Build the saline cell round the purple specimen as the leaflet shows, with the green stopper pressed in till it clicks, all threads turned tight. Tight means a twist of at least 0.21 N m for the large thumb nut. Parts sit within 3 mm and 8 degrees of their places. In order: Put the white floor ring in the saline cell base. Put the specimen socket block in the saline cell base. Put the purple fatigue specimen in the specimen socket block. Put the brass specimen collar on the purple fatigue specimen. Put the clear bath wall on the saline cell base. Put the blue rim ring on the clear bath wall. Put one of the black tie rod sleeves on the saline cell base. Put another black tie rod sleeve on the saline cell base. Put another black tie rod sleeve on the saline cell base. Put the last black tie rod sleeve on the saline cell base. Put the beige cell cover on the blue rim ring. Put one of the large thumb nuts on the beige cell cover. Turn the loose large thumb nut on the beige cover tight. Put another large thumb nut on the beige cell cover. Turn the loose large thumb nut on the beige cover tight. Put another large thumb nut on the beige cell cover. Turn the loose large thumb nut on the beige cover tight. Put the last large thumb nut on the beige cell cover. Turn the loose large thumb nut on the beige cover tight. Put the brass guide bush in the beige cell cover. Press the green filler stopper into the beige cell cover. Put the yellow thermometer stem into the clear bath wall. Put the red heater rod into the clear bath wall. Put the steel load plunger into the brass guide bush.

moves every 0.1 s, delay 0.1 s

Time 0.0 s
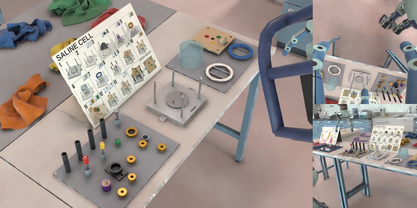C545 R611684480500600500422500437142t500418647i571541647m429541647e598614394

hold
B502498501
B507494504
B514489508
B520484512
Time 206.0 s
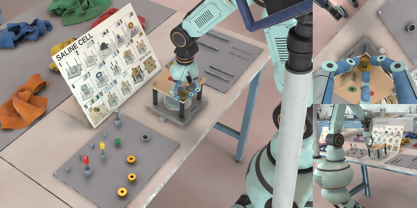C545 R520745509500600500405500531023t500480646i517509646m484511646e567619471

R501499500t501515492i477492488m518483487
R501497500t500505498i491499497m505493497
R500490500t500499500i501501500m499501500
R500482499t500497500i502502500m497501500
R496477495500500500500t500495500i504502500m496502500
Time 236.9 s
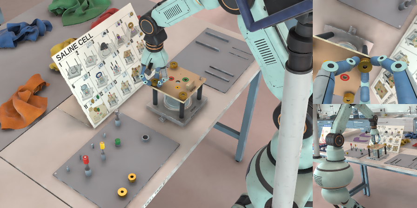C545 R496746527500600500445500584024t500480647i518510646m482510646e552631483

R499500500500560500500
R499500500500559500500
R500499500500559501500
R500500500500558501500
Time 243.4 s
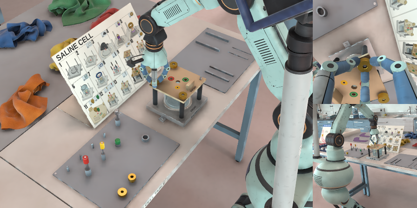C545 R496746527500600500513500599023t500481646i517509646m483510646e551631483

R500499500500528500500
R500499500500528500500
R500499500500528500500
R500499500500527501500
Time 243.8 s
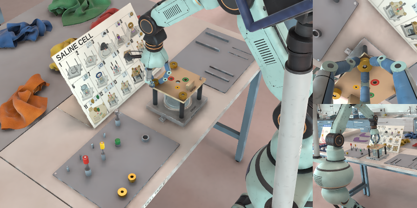C545 R496746527500600500552500585023t500481646i517509646m483510646e551631483

R500499500501528500500
R500499500501528500500
R500499500500528500500i475488484m522482484
R500499500500528500500
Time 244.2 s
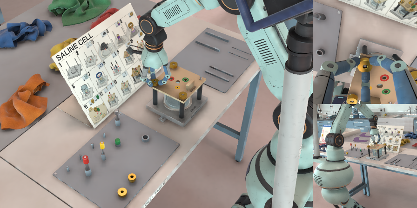C545 R496746527500600500583500556023t500481646i518508646m485512645e552631483

R500499500500528500500i473490484m520480484
R500499500500528500500
R500499500500527500500i472492484m519478484
R500499500500521500500
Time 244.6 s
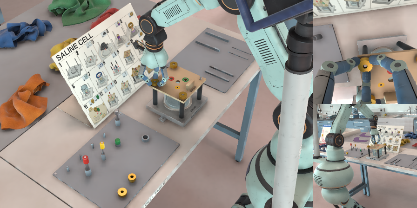C545 R496746527500600500598500519023t500481646i519506645m486514645e552631483

R500499500500514500500i471494484m517475484
R500498499501510500500i472497485m517473484
R500498499501509500500
R500499499500510500500i472499485m516471483
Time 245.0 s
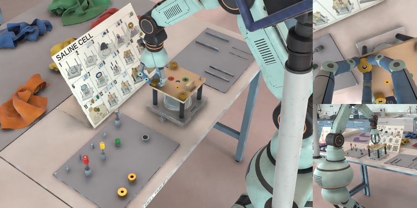C545 R496746527500600500600500502023t500481646i518504645m486515645e552631483

R500500500500498500500i471500485m515470483
Rt501521489i471501486m515469483
hold
R500500499500501500500t501521489i472502486m516469482
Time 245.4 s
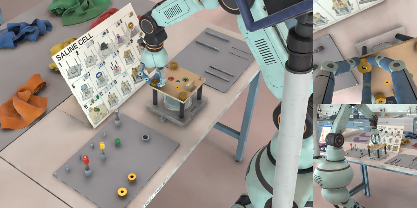C545 R496746527500600500600500504022t500481646i517505645m485514646e552631483

hold
R500499498t501516492i479499490m515476487
Rt500506498i493500498m506493497
R500497498t500499500i501500500m499500500
R500489499t500497500i502502500m497501500
R500481498t500495499i503503499m495501500
R499479494500498500500t500491500i507508500m490502500
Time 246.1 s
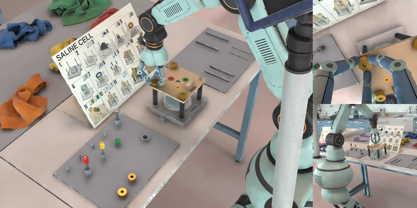C545 R496741527500600500600500504028t500478646i519506645m483516646e553629481

R497482487500494500500i507508501m492500500
R494489476500488499500m494499501
R491497467500482499500i502504501
R489502458500474500500
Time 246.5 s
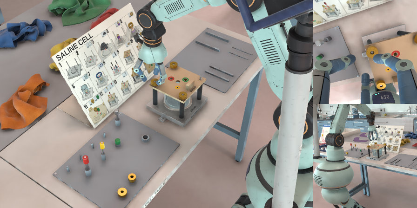C545 R493736517500600501598500520043t500470646i526514646m475516647e555626476

R488505454500468500500
R488506454499465500500
R489507457499464500500
R490508460499465500500
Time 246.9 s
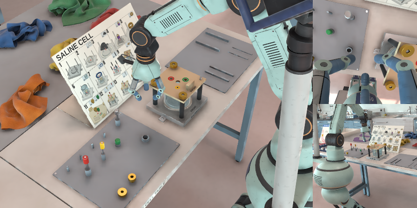C545 R488739498500600501575500566044t500470646i526515646m474516647e554625469

R490508460499464500500
R490508462500465500500
R490508462500465500500
R490508463499465500500
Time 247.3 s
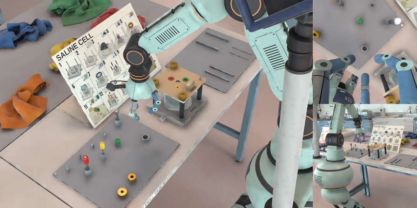C545 R483742481500600501530499595044t500470646i526515646m474516647e551625464

R490508464499464500500
R490509463499464500500
R490509461500464500500
R489510460500464500500
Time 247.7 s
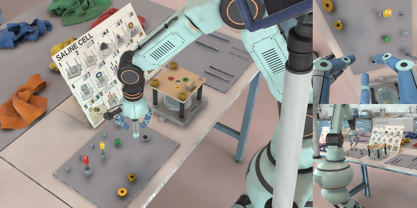C545 R479746464500600501477499597044t500470646i526515646m474516647e546627459

R489512459499464500500
R489514458499465500500
R488516455500466500500
R488519454500469500500
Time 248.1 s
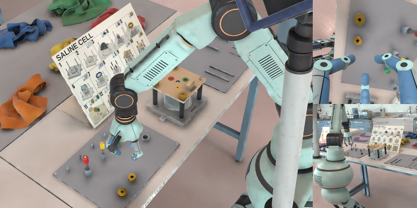C545 R474752445500600501430500572044t500470646i526515646m474516647e539632452

R488521457499473500500
R491524466499481500500
R493525475499488500500
R496522486499494501500
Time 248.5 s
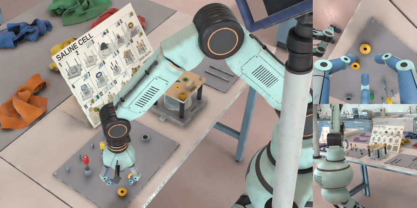C545 R470763430501600500412500547044t500470646i526515646m474516647e531639444

R499517496
R501510500
R500504501500500500500
hold
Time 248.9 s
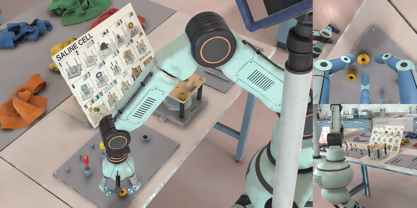C545 R469767429500600500411500546044t500470646i526515646m474516647e529642444

R500500500
R501500500
R502506499
R503512499
R502514499
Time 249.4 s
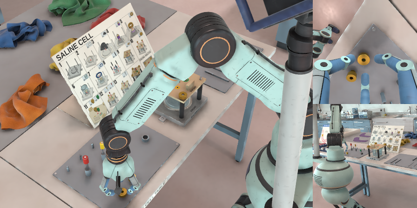C545 R470769429500600500411500546044t500470646i526515646m474516647e528643443

R500511500
R500506500
R500502500
hold
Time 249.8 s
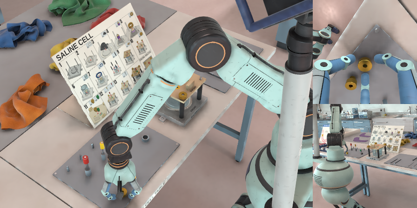C545 R470773429500600500411500546044t500470646i526515646m474516647e526644443

hold
Rt500505500i496498500m505497500
hold
Ri496498500m505497500
Rt500505500i496498500m505496500
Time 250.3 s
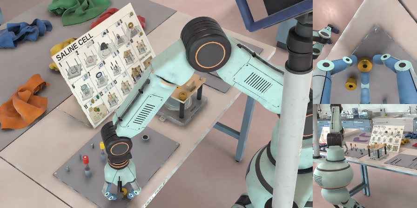C545 R470773429500600500411500546035t500475646i523513646m479513647e526644443

Rt500505500i496498500m505497500
Ri496498500m505497500
Rt500505500i496497500m505497499
Rt500499500i496497500m501499499
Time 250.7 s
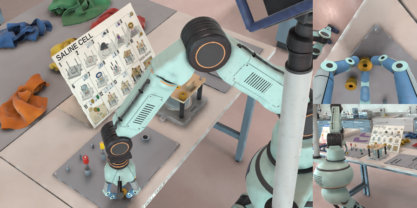C545 R470773429500600500411500546027t500479647i519511647m482511647e526644443

Rt500502499i497498499m504497498
Rt500506497i492496496m510494495
Rt500509496i491495495m512493494
Rm511494495
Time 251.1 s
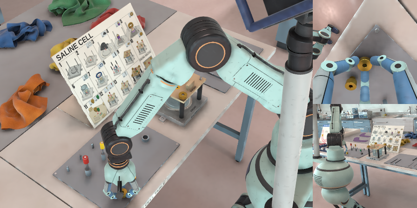C545 R470773429500600500411500546025t500479646i518510646m483510647e526644443

R500495500
R500486500
R504479505500498500500
R509475514500495500500
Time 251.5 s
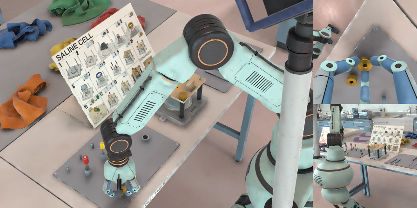C545 R471768429500600500410500544024t500480646i518510646m483510647e529641444

R515473524500490500500t500509497i490495495m511493495
R521474532500485499500t500510496i488494494m513492494
R525477538500481499500t500511496i487493494m514491493
R526480541500478500500
